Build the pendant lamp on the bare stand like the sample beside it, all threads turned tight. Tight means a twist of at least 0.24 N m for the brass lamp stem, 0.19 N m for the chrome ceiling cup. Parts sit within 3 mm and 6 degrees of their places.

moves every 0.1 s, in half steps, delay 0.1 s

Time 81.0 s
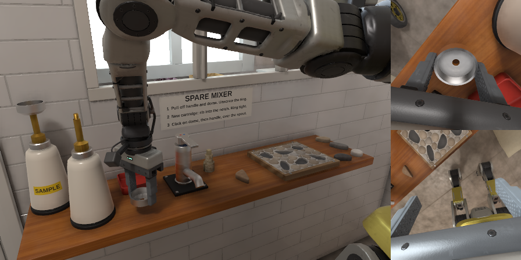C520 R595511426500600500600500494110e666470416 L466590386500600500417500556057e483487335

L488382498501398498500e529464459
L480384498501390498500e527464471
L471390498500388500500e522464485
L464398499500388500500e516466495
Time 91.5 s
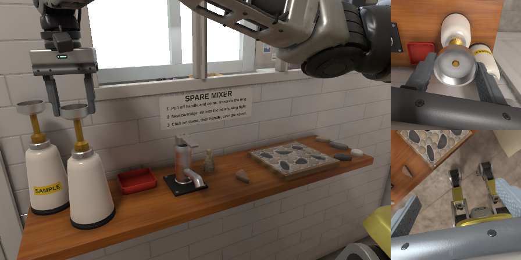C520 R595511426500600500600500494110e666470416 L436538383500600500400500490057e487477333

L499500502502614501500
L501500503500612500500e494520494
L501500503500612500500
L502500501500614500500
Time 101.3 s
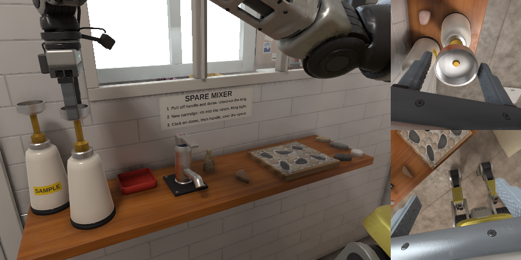C520 R595511426500600500600500494110e666469416 L436538384500600500539500408069e489469337

L500500500500386500500e508478518
L500500500500388500500
L500500500500388500500
L500500500500386500493
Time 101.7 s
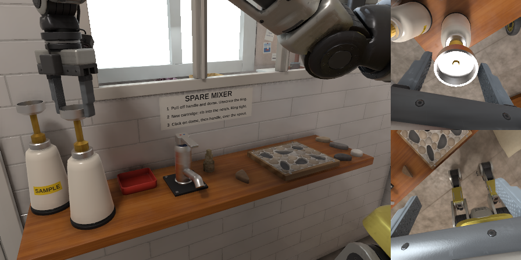C520 R595511426500600500600500494110e666469416 L436538384500600500598500480069e492462343

L500500500500386500500e509480525
L500500500500402500460
L500500500500482500460
L500500500500568500490
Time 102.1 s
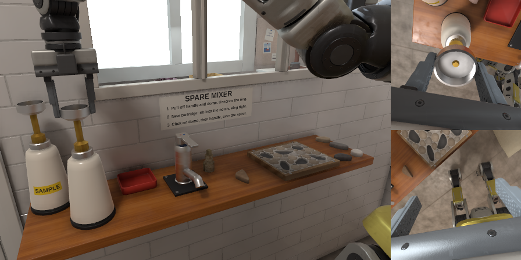C520 R595511426500600500600500494110e666469416 L436538384500600500587500550057e493459347

L500500500500608500490
L500500500500614500490
L500500500500614500500e488528471
L500500500500612500500
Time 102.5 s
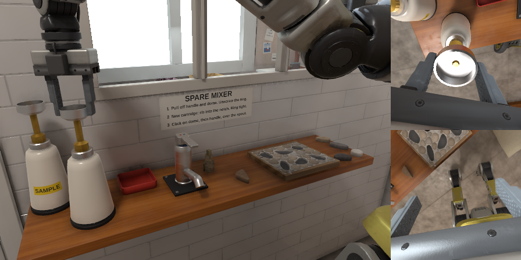C520 R595511426500600500600500494110e666469416 L436538384500600500597500474057e491464341

L500500500500612500500
L500500500500614500500
L500500500500614500500
L500500500500614500500
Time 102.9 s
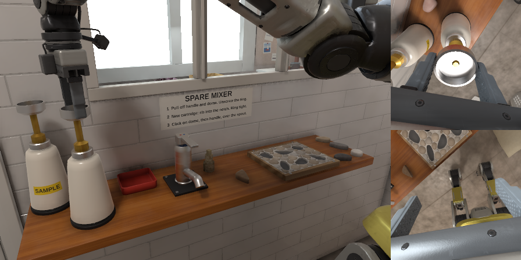C520 R595511426500600500600500494110e666469416 L437538384500600500544500410057e489469337

L500500500500614500500e490528485
L500500500500614500500
L500500500500612500500
L499500502500612500500
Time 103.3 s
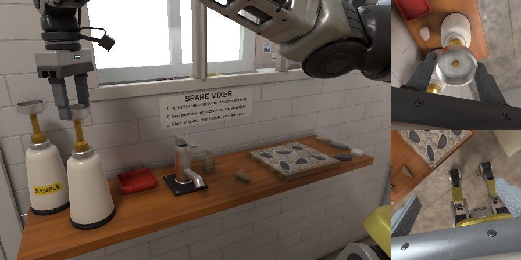C520 R595511426500600500600500494110e666469416 L437538383500600500461500408057e488474333

L499500502500614500500
L499500502500614500500
L499500502500614500500
L499500502500614500500e495522493
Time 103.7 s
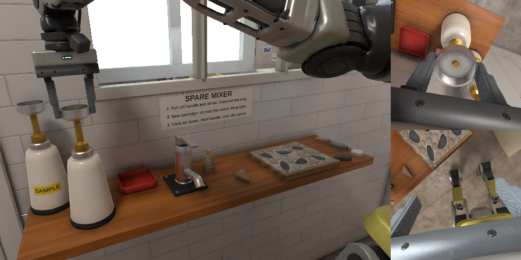C520 R595511426500600500600500494110e666469416 L436538383500600500409500459057e487477333

L499500502500614500500
L499500502500614500500
L501500503500614500500
L501500503500612500500
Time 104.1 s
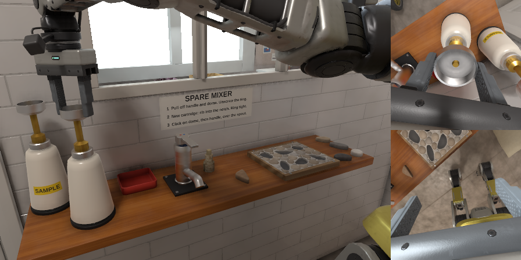C520 R595511426500600500600500494110e666469416 L436539383500600500414500552057e486482331

L502500501500612500500e496518495
L502500501501614498500
L502500501501614498500
L502500501500614500500
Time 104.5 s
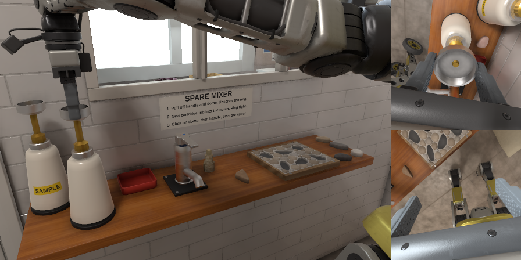C520 R595511426500600500600500494110e666469416 L436539384500600500472500596057e485484330

L502500501500614500500
L502500501500606500500
L502500501500566500500
L500500500500524500500
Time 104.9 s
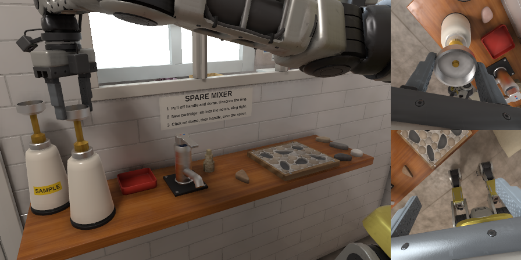C520 R595511426500600500600500494110e666469416 L436539384500600500553500585057e485486330

hold
hold
L500500500500452500511e500500500
L500500500500404500500
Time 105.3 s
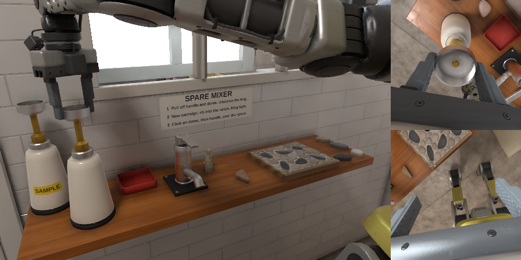C520 R595511426500600500600500494110e666469416 L436539384500600500561500579057e485486330

L500500500500388500500
L500498500500386500500e502492501
L501498498500386500500
L500500500500388500500
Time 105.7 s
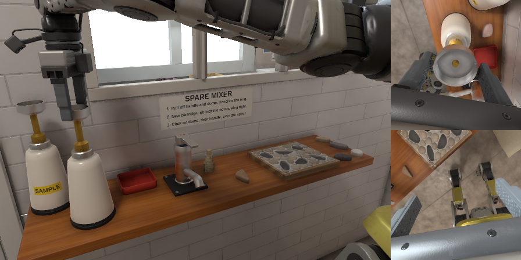C520 R595511426500600500600500494110e666469416 L436538384500600500478500597068e485484331

L500500500500386500500
L500500500502386501500
L500500500502386501500e504488500
L500500500500386500500
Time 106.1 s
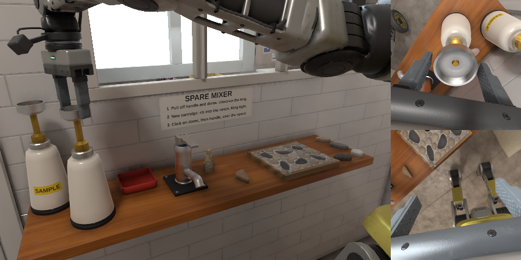C520 R595511426500600500600500494110e666469416 L436538384500600500412500547068e486481331

L500500500500388500500
L500500500500388500500e504488502
L500500500500386500500
L500500500500386500500
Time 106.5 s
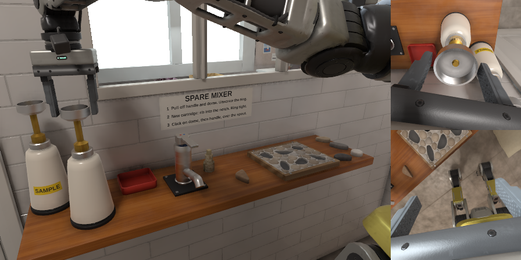C520 R595511426500600500600500494110e666469416 L436538384500600500403500474068e487478332

L500500500500386500500
L500500500500388500500
L500500500499388502500
L500500500499386502500e507482508
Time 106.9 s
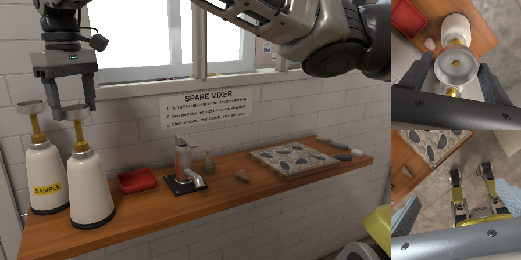C520 R595511426500600500600500494110e666469416 L436539384500600500466500406068e488472335

L500500500502386501500
L500500500502386501500
L500498500500386500500
L500500500500388500500
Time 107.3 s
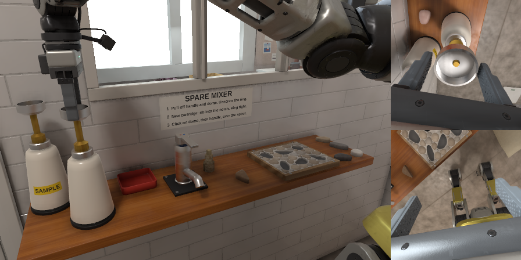C520 R595511426500600500600500494110e666469416 L436539384500600500549500413068e490468337

L500500500500388500500e507480517
L500500500500386500500
L500500500500386500500
L500500500500388500494
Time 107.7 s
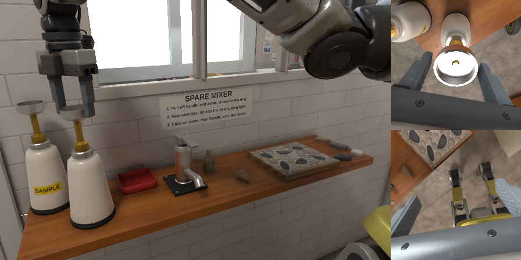C520 R595511426500600500600500494110e666469416 L436538384500600500598500480068e492463342

L500500500500388500500
L500500500502402501460e507484520
L500500500500482500460
L500500500501566498490
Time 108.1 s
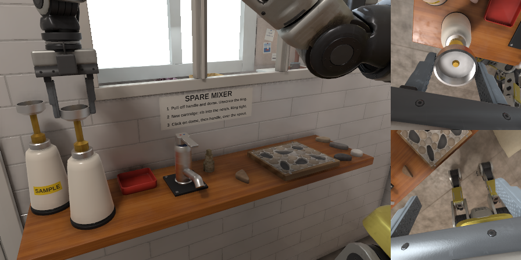C520 R595511426500600500600500494110e666469416 L436539384500600500587500549057e493460346

L500500500500606500490
L500500500500614500490
L500500500500614500500
L500500500500612500500e489528474
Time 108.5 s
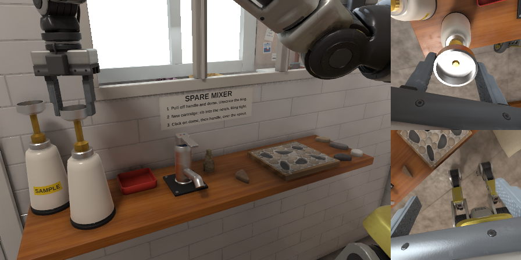C520 R595511426500600500600500494110e666469416 L436539384500600500597500475057e491464341

L500500500500612500500
L500500500500614500500
L500500500500614500500
L500500500500612500500
